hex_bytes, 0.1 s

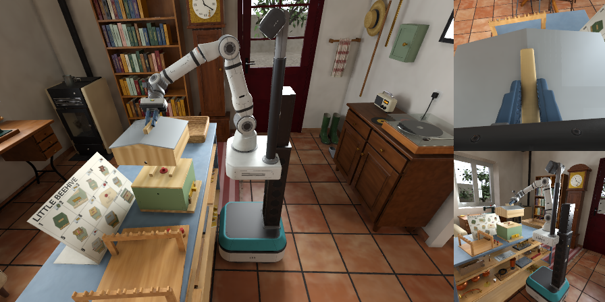R -355 404 853, -6 58 -81, -100 0 7, 18. Base. Camera 1647, -2 55 84, 100 4 0

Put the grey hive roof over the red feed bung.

7227D38E4800800800FFF800800800
